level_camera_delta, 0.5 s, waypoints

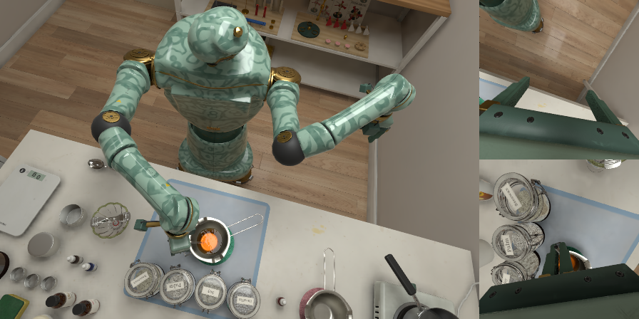R -118 772 112, -16 98 -14, -30 9 95, 5. L 426 673 430, 0 100 0, 100 0 -8, 110. Base. Camera 913, 8 89 44, 100 -9 0

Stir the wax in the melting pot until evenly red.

R543500509499500501495 L501500500 B500500500
